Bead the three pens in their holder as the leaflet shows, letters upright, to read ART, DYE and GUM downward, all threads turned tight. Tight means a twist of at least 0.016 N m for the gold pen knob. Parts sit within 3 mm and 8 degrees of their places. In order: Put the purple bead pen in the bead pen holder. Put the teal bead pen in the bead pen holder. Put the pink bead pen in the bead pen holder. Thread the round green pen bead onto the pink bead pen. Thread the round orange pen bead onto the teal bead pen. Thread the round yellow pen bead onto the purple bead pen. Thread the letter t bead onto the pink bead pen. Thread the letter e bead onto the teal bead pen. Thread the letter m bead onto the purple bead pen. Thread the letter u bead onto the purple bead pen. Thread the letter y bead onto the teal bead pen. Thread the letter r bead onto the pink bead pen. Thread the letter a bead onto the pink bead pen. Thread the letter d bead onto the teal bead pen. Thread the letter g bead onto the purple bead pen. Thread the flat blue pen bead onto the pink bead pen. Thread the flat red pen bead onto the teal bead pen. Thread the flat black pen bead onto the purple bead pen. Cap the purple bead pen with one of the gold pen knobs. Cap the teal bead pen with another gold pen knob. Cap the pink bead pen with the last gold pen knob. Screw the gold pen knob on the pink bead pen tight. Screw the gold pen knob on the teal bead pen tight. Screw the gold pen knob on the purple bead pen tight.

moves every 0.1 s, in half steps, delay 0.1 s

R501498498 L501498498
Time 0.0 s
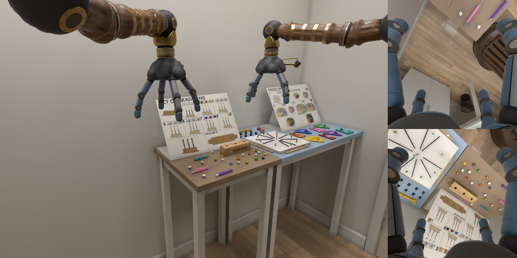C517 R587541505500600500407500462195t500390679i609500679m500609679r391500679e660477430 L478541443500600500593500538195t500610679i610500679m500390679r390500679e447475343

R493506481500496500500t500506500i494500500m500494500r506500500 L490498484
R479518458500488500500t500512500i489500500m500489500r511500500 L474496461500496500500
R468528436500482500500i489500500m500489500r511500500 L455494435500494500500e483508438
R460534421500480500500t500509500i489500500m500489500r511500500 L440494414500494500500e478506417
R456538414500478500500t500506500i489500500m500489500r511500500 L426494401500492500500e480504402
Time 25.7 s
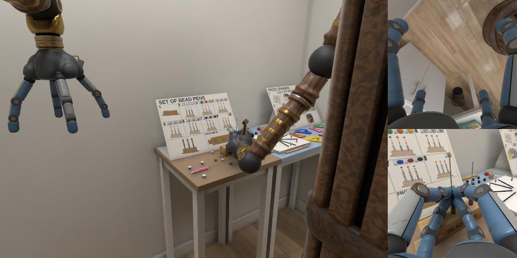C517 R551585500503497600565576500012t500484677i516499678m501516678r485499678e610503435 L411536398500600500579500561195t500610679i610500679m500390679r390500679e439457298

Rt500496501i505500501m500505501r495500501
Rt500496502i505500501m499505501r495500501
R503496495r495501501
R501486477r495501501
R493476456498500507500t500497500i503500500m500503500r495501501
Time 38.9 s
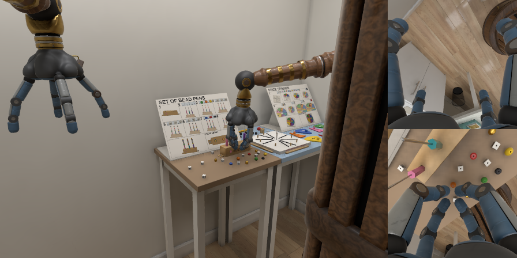C517 R550590480496600508546509412020t500480679i519500679m500520679r480500679e652493456 L411536398500600500579500561195t500610679i610500679m500390679r390500679e439456298

Re494484526
Re494468549
Re491462554
R502500500e488462552
Re486460553
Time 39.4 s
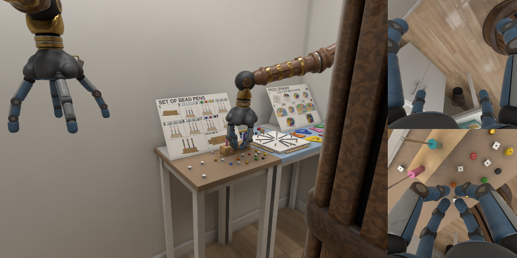C517 R550590480496600508546509412020t500480679i519500679m500520679r480500679e651487464 L411536398500600500579500561195t500610679i610500679m500390679r390500679e439456298

Re484460551
Re481458550
Re478456546
Re476456545
Re478464536
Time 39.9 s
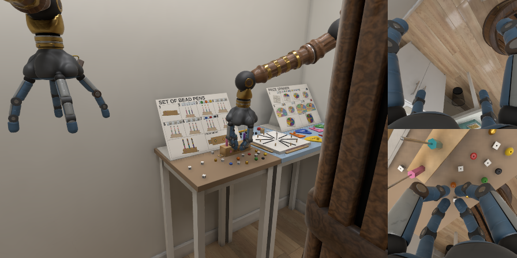C517 R550590480496600508546509412020t500480679i519500679m500520679r480500679e647476478 L411536398500600500579500561195t500610679i610500679m500390679r390500679e439456298

R502498500498500500500
hold
hold
R504518499
R502536501
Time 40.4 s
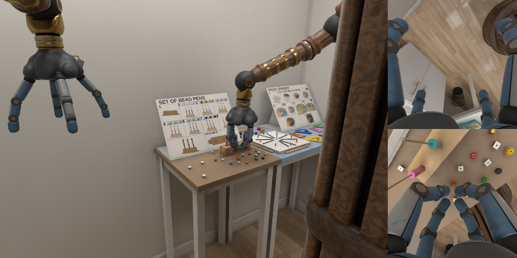C517 R549590480496600508546509412020t500480679i519500679m500520679r480500679e645471482 L411536398500600500579500561195t500610679i610500679m500390679r390500679e439456298

R502544501
R502540500
R501532498
R502522500
R504518499
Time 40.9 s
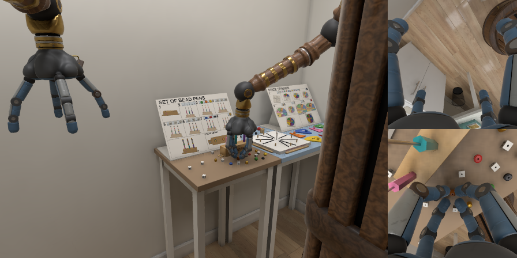C517 R549601480496600507546508412020t500480679i519500679m500520679r480500679e641475479 L411536398500600500579500561195t500610679i610500679m500390679r390500679e439456298

R504518499
R502510500
hold
Rt500503500i498500500m500499501r503500500
Rt500505500i495500500m500497501r505500500
Rt500505500
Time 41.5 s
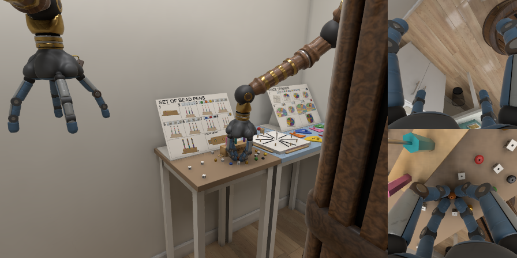C517 R550604480496600507546508412019t500481679i519500679m500519678r481500679e640477478 L411536398500600500579500561195t500610679i610500679m500390679r390500679e439456298

Rt500505500i495500500m499496501r505500500
Rt500501500i499500500m499500500r501500500
Rt500501499i498500499m500499499r502500499
hold
hold
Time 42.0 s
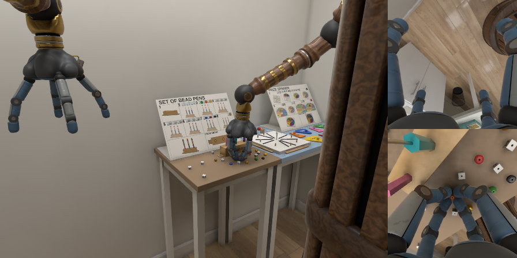C517 R550604480496600507546508412012t500485679i516500679m500516679r484500679e640477478 L411536398500600500579500561195t500610679i610500679m500390679r390500679e439457298

R502502500i499500499
hold
hold
R514500497t500503498i494500497m499495498r505499497
R525498494t500505497i492500496m499494497r507499496
R531498492r507500496
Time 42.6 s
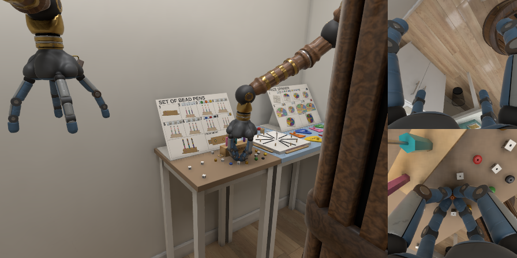C517 R551604480496600507546508412010t500485678i515500679m501515678r485500679e641477478 L411536398500600500579500561195t500610679i610500679m500390679r390500679e439457298

R533498492t500504498m500494497
R533498490
R529498491t500503499i495500498m500496498r505500498
R517498494t500501499i498500499m500499499r502500499
Rt500499500i501500500m500501500r499500500
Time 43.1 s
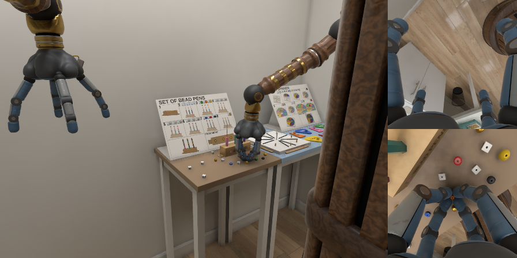C517 R559603478496600508546509412010t500485678i515500679m501515678r485500678e648476478 L411536398500600500579500561195t500610679i610500679m500390679r390500679e439456298

Ri501500500m500502500r499500500
R502500500t500498500i502500500m500502500r498500500
Rt500497500i502500500m500503500r497500500
Rm500502500
Ri502500500r497500500
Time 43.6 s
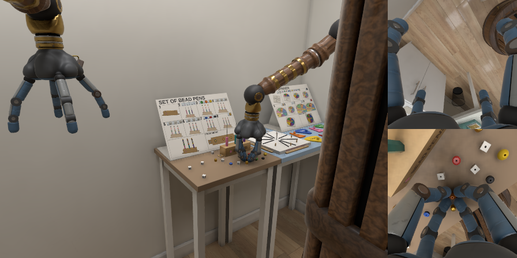C517 R559604478496600508546509412016t500483678i517500679m501518678r483500679e648476478 L411536398500600500579500561195t500610679i610500679m500390679r390500679e439456298

Rt500499500i502500500m499501501
Rt500499500
hold
Rm500501500
hold
R502494500
R506472501
R514450507498504500500
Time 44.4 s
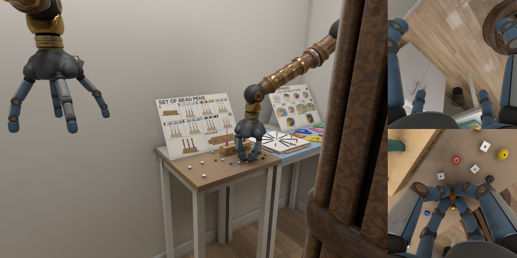C517 R559602478496600508546508412019t500481678i519500679m500520679r481500679e649476478 L411536398500600500579500561195t500610679i610500679m500390679r390500679e439456298

R543452522496518499500
R573466538493530498500
R587476544491534498500
R587478543491534498500
R571482536493528498500
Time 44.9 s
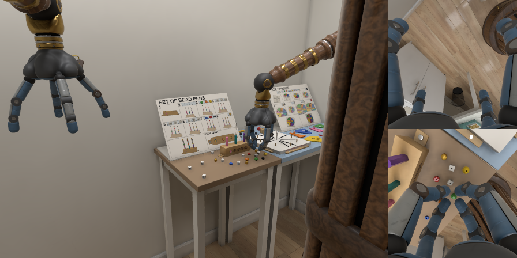C517 R574592486498600503525504403020t500481678i519500679m500520679r480500679e663469479 L411536398500600500579500561195t500610679i610500679m500390679r390500679e439456298

R552488526493520498500
R528494514
R509498504500502498500
hold
hold
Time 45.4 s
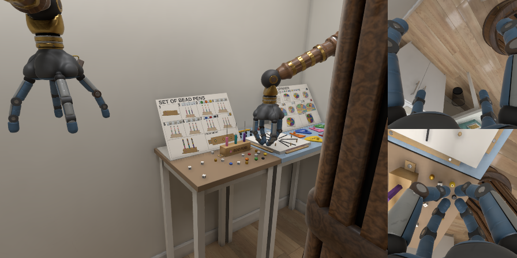C517 R583590491500600500513500401020t500481678i520500679m500520679r480500679e672466478 L411536398500600500579500561195t500610679i610500679m500390679r390500679e439457298

R504518499
R503536497
R501542498
R500540500
R502532500
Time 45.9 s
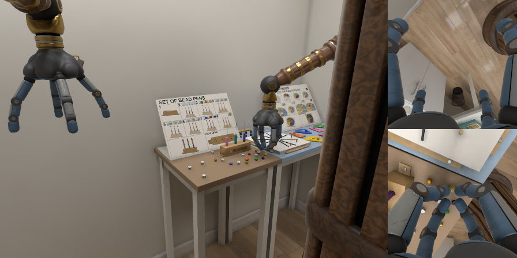C517 R583598491500600500513500401020t500481678i520500679m500520679r480500679e669469477 L411536398500600500579500561195t500610679i610500679m500390679r390500679e439456298

R502522500
R501520498
R503518497
R504510499
hold
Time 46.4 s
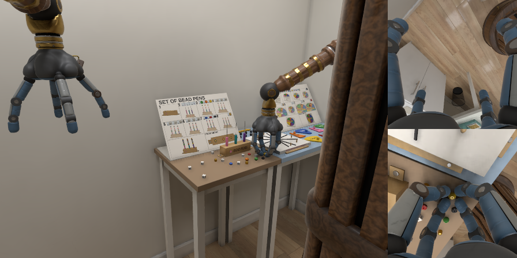C517 R583604491500600500514500401019t500481678i519500679m500520679r481500679e666472475 L411536398500600500579500561195t500610679i610500679m500390679r390500679e439456298

Rt500502500i498500500m500498500r502500500
R502500500t500504500i496500500m500496500r504500500
hold
Rt500504500i495500500m500495500r505500500
Rt500502500i500499500m500498500r500499500
Rt500500499i499500499m500499499r501500499
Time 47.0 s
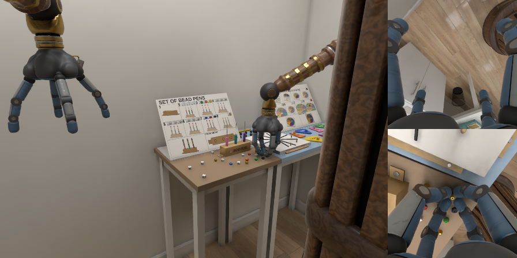C517 R583604491500600500514500401012t500484679i516500679m500517679r484500679e666472475 L411536398500600500579500561195t500610679i610500679m500390679r390500679e439456298

hold
Rt500500499
hold
hold
R508498490t500503499i495500498m500495498r505500498
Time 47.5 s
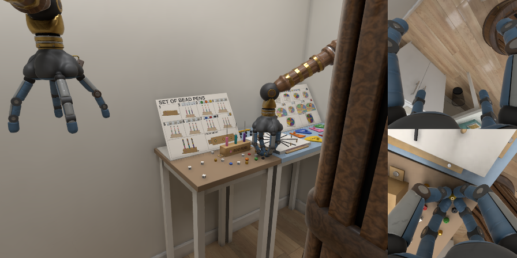C517 R583604491500600500514500401013t500484678i516500678m500517678r484500678e666472475 L411536398500600500579500561195t500610679i610500679m500390679r390500679e439457298

R512498481t500504499i493500497m500493497r507500497
R515498476t500504498
R516498473e517506486
R519498475
R519498477t500502499i495501498m499496498r504499498
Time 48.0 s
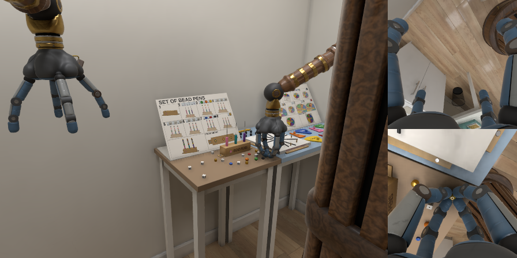C517 R586604485500600500513500401010t500485678i515499678m501515678r485501678e670473473 L411536398500600500579500561195t500610679i610500679m500390679r390500679e439456298

R513500486t500501500i499500499m500499499r501500499
R505500495t500499500i501500500m500501500r499500500
Rt500499500i502500500m500501500r499500500
Rt500498500i502500500m500502500r498500500
Rt500498500i502500500m500502500r498500500
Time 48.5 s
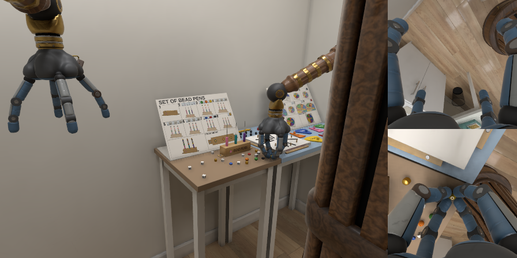C517 R588604483500600500514500401013t500484678i517499679m501516678r484501678e672473471 L411536398500600500579500561195t500610679i610500679m500390679r390500679e439456298

Rt500498500i502500500r498500500
Rt500498500i502500500m500502500r498500500
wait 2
Rt500499501m499501501r499499501
hold
Ri501501500
R502494500
R502470500
